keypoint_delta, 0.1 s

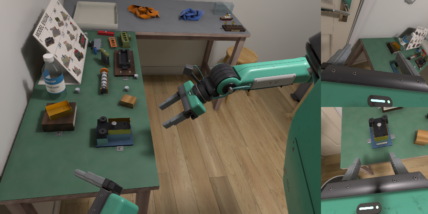R 69 526 519, -74 67 -11, -15 0 99, 70. L -119 395 158, -77 40 50, 38 -35 86, 110. Base. Camera 1379, 7 69 72, 99 -10 0

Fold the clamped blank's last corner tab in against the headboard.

done
